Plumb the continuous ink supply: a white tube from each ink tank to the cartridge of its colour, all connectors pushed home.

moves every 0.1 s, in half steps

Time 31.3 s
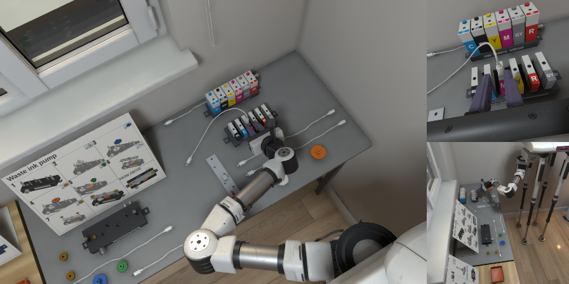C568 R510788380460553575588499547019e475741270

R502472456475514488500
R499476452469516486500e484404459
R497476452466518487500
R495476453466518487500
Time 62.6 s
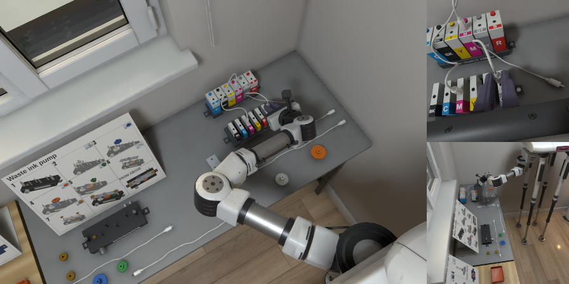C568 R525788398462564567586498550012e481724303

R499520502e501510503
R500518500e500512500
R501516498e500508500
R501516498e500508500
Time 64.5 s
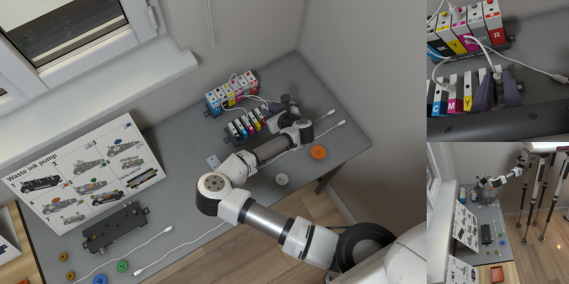C568 R525795398462563567587498550019e482727304

hold
R503498499
R505494493
R510486487
R513478477498498499500
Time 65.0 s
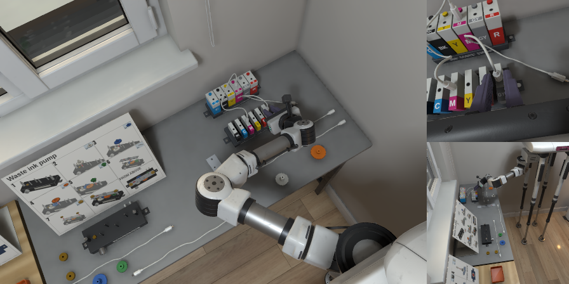C568 R525794397462564567587499550019e481727303

R521474474494496498500e497480501
R527474476490494494500
R533478483483488489500
R537482489476484484500
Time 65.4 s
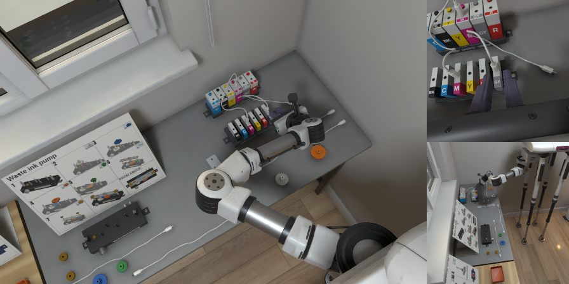C568 R531788392462570561584498554019e482724305

R538486496473482481500e523496539
R539488500471482480500e523498539
R536490506472482478500e529504541
R536494512473482476500e528506539
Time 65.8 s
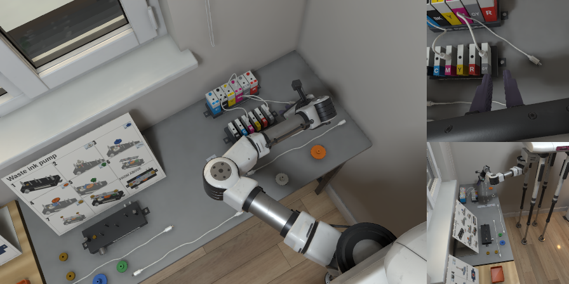C568 R538785391466584543577499564019e487724314

R533500519473482476500
R531502525473482475500
R530504529476480473500
R530504529478480474500
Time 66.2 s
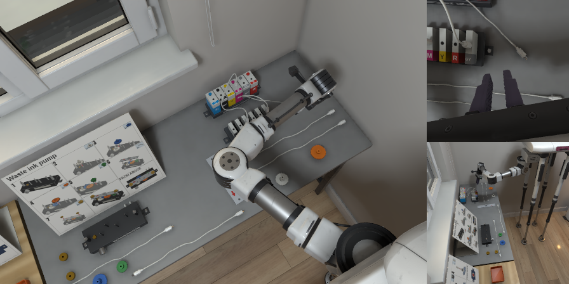C568 R545785396479595521567499574019e493727322

R528506528478482474500
R522510530479482472500
R516514530479482470500
R507518531481482471500e525522518
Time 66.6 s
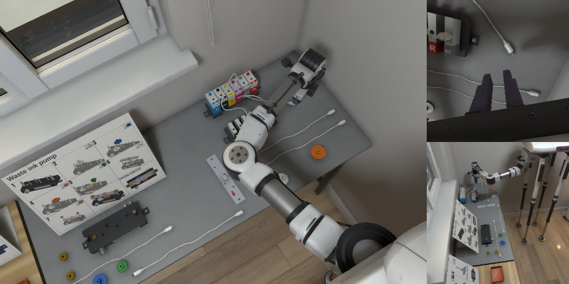C568 R551787403500600501555499584019e500733328

R499522530483482472500e522522515
R495526530484480470500e521524512
R492528531485480468500e522528511
R494526532485482468500e528526515
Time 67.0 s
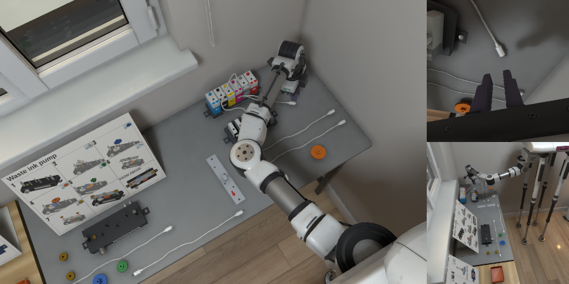C568 R550792410523597490542499591019e505738331

R493526529486482469509e529530514
R491524529489482468500e527526513
R486522525490482470500
R483516517491484473500
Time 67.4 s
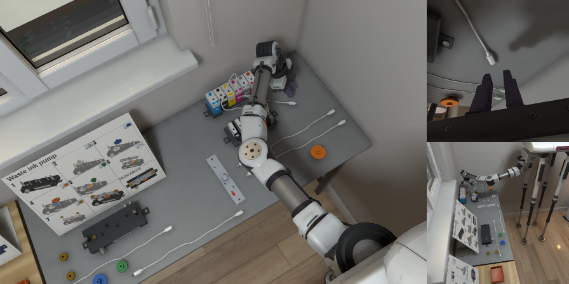C568 R548797416546588486530500595019e511743334

R486512509494486478500
R487506506498490484500
R490502503499496491500
hold
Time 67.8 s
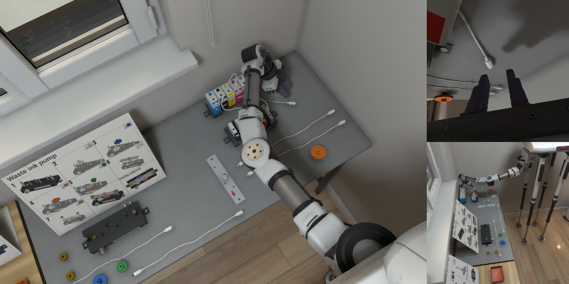C568 R545799417558581487523499597028e513745335

R500500500
hold
hold
R501508496
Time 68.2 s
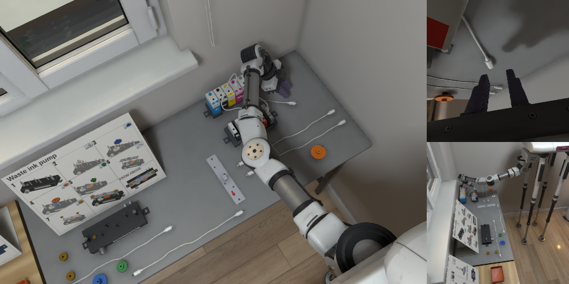C568 R545799417558580487523499597028e513745335

R506518491
R510532487
R513540484
R517542483
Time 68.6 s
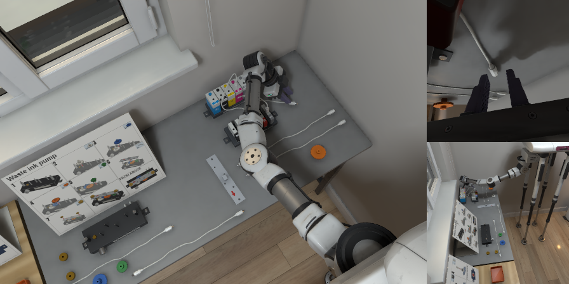C568 R547806414558581487523499597028e512749332

R518538486
R516526493
R510516497
hold
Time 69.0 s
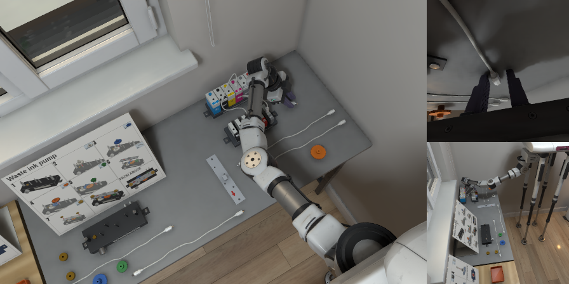C568 R550810413558581487523499597027e512753331

hold
R501504498500498500472
hold
hold
hold
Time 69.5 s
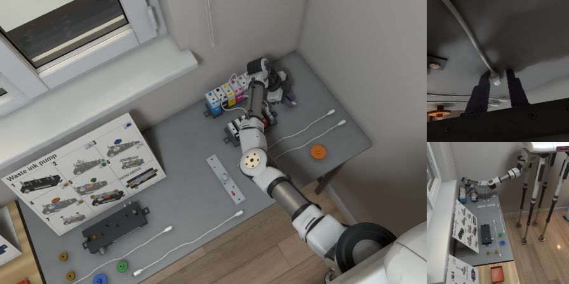C568 R550810413558581488522499597027e512754330

hold
R502504501
hold
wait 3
R502496501500500504500
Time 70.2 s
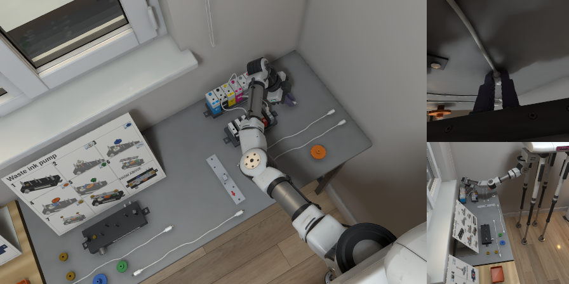C568 R550810413558581487522499597012e512754330

R502488501503500510500
R495470502503500519500e481474495
R488454502507498526500e470460495
R482442502508498533500
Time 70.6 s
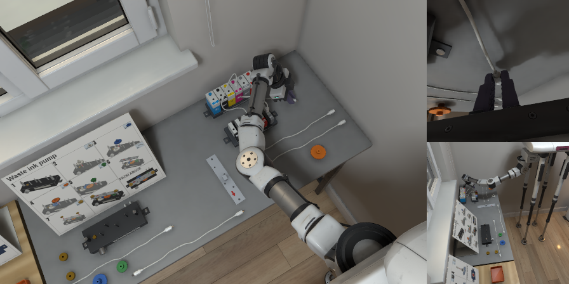C568 R550806413550586489522500598012e508749329

R476438501510498536500
R471436504509498538500
R471436504508498540500
R469440503508498540500
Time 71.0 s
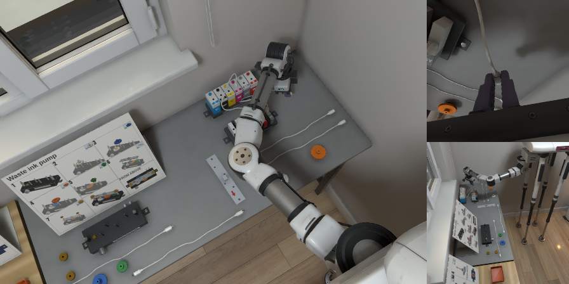C568 R544793413525597496521499598012e503738329

R466442504508498540500e491436505
R462446504507498537500
R460448504507496537500
R458450503508496540500
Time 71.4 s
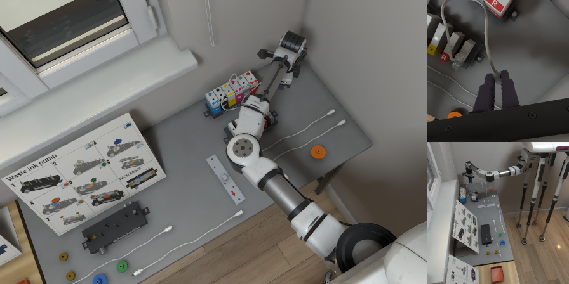C568 R536780414493600502519499598012e502726330

R457452505508498540500
R455458506508498540500
R452464507508498540500
R450472508506498539500e512460509
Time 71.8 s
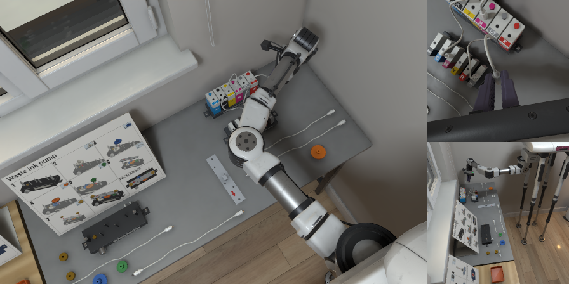C568 R526771415465593507517499599012e503717331

R449478510506496539500
R448486512507498542500
R447494514507498542500
R450502517506498539500
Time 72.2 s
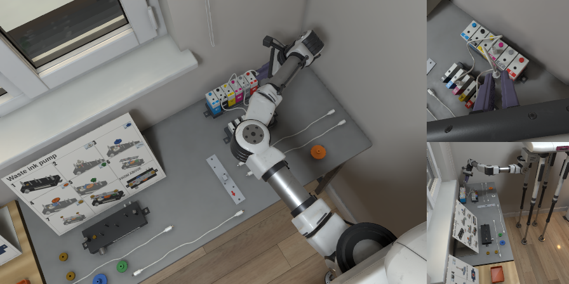C568 R515768417439579510515499599012e506712333

R453510520507498537500
R460522519507498533500
R467530517504498527500
R477532515502500518500e520514514
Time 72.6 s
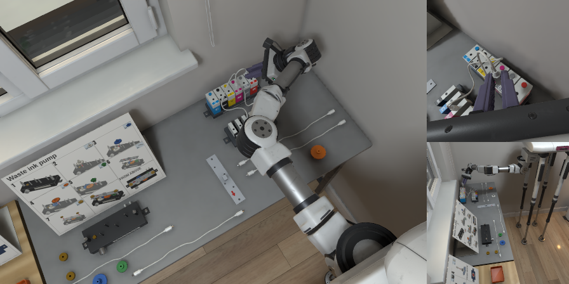C568 R506773421422561511514499599012e510715337

R486528509501500509500
R491520505
R497514503
hold
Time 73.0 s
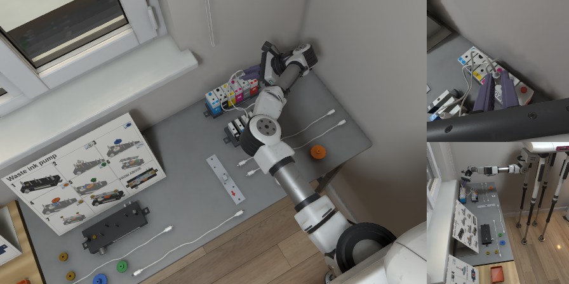C568 R504777422419558511514499599012e512717338

R500502500
hold
hold
R501516498
R503528499
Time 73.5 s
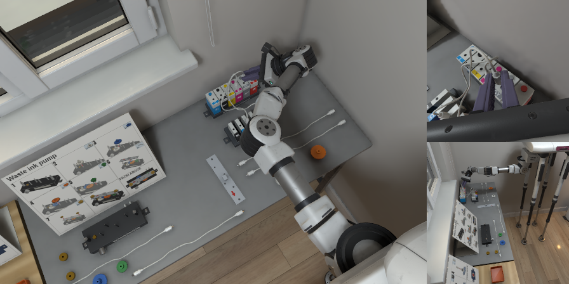C568 R504780422420558511514499599012e512718339

R503528499
R500520500
R500518500
R502516501
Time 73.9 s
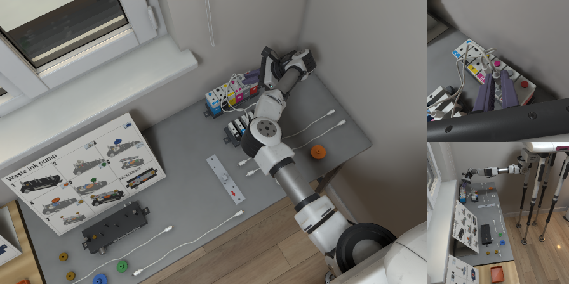C568 R504784422419558511514500599012e513721339

R502516501
R503518499501502498500
R504524500
R504526500498500493500
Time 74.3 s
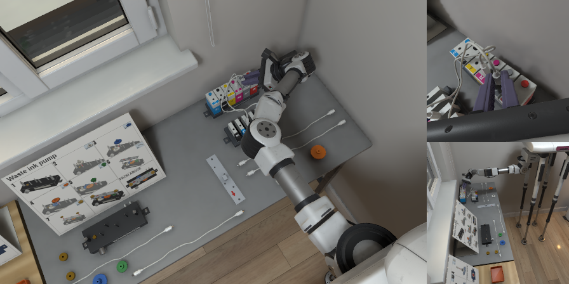C568 R504785422419557513514498599012e513722339

hold
hold
R504508500499500497500e502494501
R504502500
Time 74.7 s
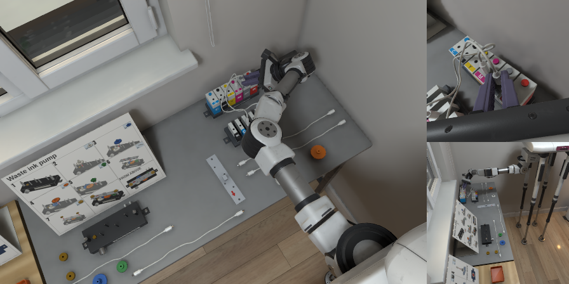C568 R504786422419558512513498599012e513722339

hold
hold
R504502500498502499510
R504502500498502499507
hold
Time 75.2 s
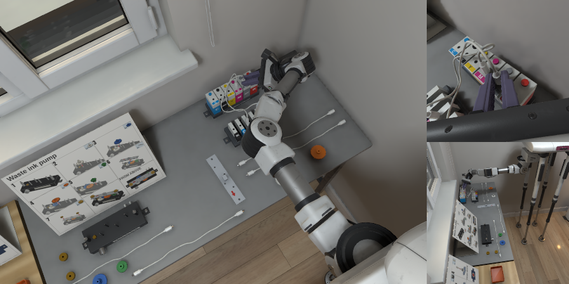C568 R504786422419558512514499599012e513722339

hold
hold
hold
R503496499
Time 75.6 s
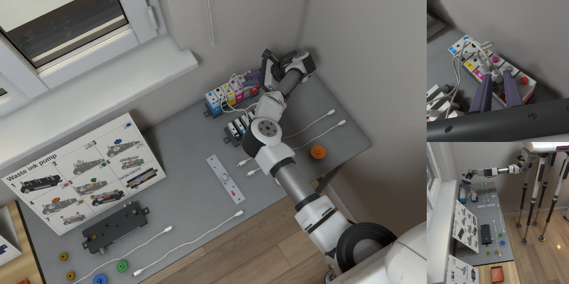C568 R505787422420558512514499599019e513722339

R507492498
R516486498
R527480496501498498500
R540476496500496494500
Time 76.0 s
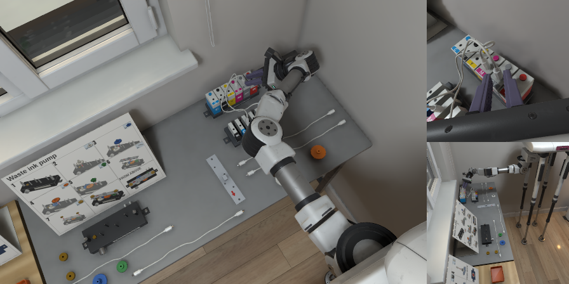C568 R508784422420559512514499599019e514721339

R550476498498496488500
R558480501497494480500
R563486503496490471500e519494512
R566490502496488466500e519496512
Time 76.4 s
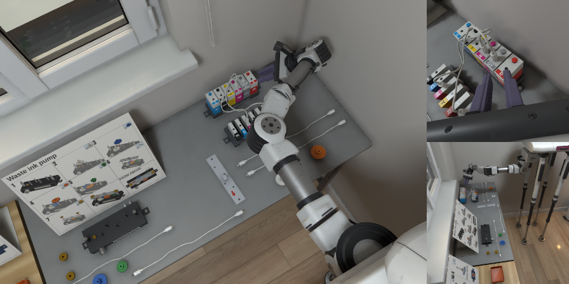C568 R520779422429570507509499600019e517719341

R567494498497488464500e515502510
R564500491498486463500e504508501
R563502482499486463500e494508498
R558506471499488463500
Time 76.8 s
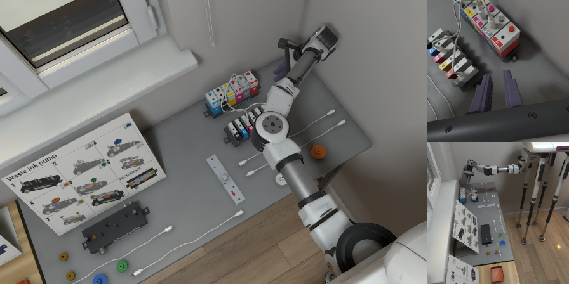C568 R534779420449586500499499600019e518720342

R556510462499488463500
R553512458502488462500
R555514459502488462500
R555514457504488463500e463534473
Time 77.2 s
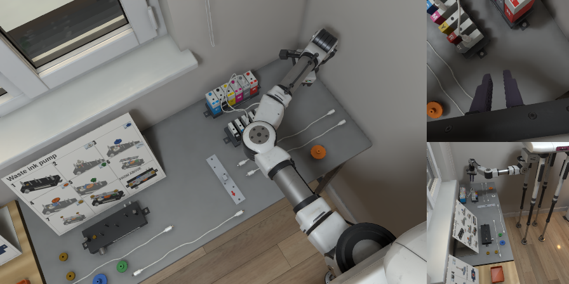C568 R544780413471596498491499600019e511726338

R555514457504486463500e463538468
R554514457504486463500e466546467
R555516457504488463500e467552463
R556518462506488464500e469554460
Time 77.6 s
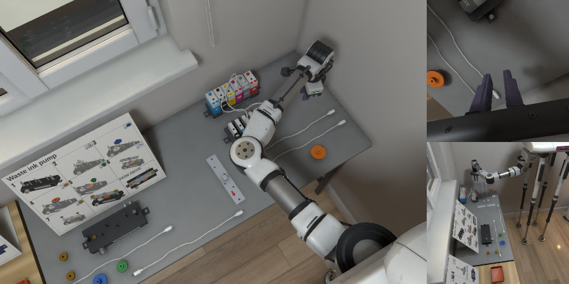C568 R558783403501600501481500598019e504735330

R555522464508488464500
R554526465508488464500
R556528466508486462500
R556530466510486463500
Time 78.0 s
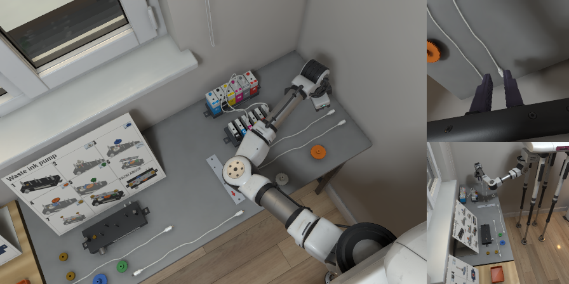C568 R569788396527596508471500596019e499750321

R556530468512488464500e490574442
R556530468511488466500
R555528470511488468500
R549528474509490471500
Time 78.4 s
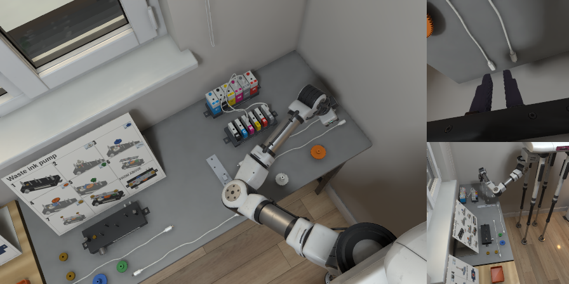C568 R581794389548585520462500593019e499766308

R539524483509494478500
R530520490506496485500
R519516497
R507510498
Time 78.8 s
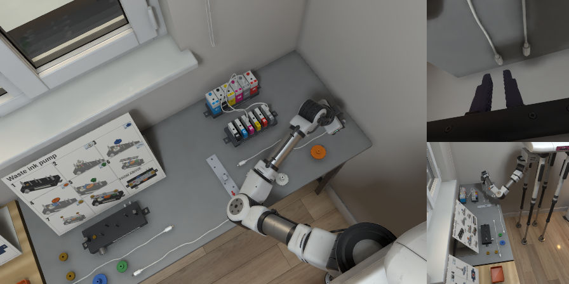C568 R587798387557578525459501591019e502775302

R502504501
hold
hold
hold
R502508501502496501500
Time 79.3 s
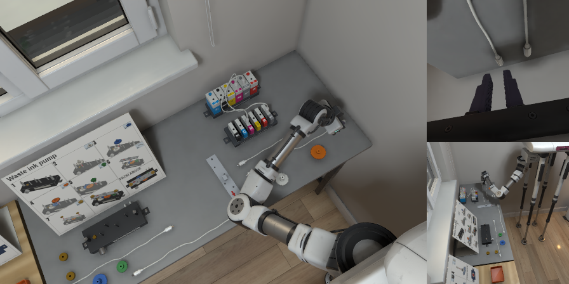C568 R588799387557578525459501591019e502775302

R505518504502492501500
R510530508500490500500e509514493
R515540512500488500500e514516497
R519542512500490500500e518518498
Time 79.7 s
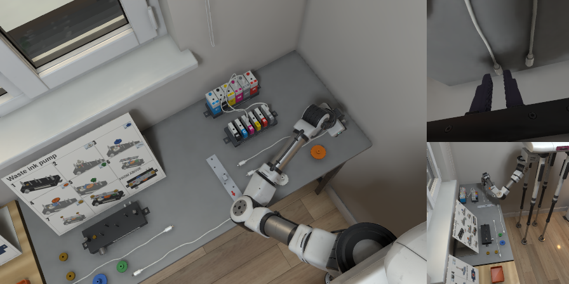C568 R590804389555578529453500588019e504778301

R520536510e517516500
R514524508500496500500e512510503
R509514506
R506506502
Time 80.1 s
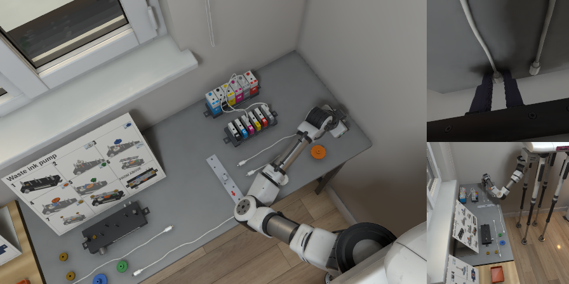C568 R593810390554578531450500586019e507780301

R502504501502500501481
hold
R502504501
hold
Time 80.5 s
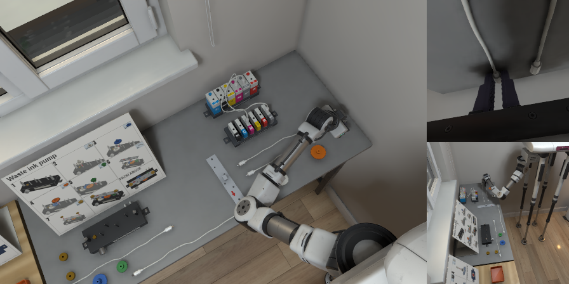C568 R593810390554578532450500586011e507780301

hold
hold
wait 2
R499496502499504502500
R499488504498508506500
